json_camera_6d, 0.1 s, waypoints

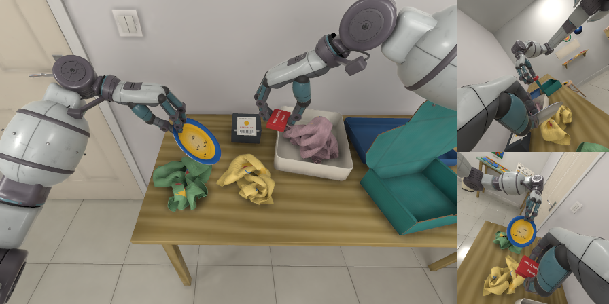R 128 -92 559, 1 69 72, -92 -29 28, 40, tips 21 26 153, 30 86 154, 6 86 154. L -144 -71 607, 51 59 63, -86 36 36, 0, tips 22 -46 152, 30 -64 154, 6 -64 154. Base. Head -5 46. Camera 1435, 0 -70 -72
{"right": {"position": [0.128, -0.092, 0.559], "rotation": [-0.403, 0.663, -0.631, -0.915, -0.288, 0.282], "gripper": 0.040, "thumb": [0.021, 0.026, 0.153], "index": [0.030, 0.086, 0.154], "middle": [0.006, 0.086, 0.154]}, "left": {"position": [-0.144, -0.071, 0.607], "rotation": [0.015, 0.721, -0.693, -0.863, 0.359, 0.356], "gripper": 0.000, "thumb": [0.022, -0.046, 0.152], "index": [0.030, -0.064, 0.154], "middle": [0.006, -0.064, 0.154]}, "base": [0.000, 0.000, 0.000], "head": [-0.082, 0.798]}

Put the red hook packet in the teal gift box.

{"right": {"position": [0.128, -0.092, 0.559], "rotation": [-0.403, 0.663, -0.631, -0.915, -0.288, 0.282], "gripper": 0.026, "thumb": [0.022, 0.035, 0.152], "index": [0.030, 0.080, 0.153], "middle": [0.006, 0.083, 0.153]}, "left": {"position": [-0.144, -0.071, 0.606], "rotation": [0.017, 0.721, -0.692, -0.863, 0.360, 0.354], "gripper": 0.000, "thumb": [0.022, -0.053, 0.150], "index": [0.030, -0.061, 0.153], "middle": [0.006, -0.062, 0.153]}, "base": [-0.013, -0.028, 0.011], "head": [-0.079, 0.799]}
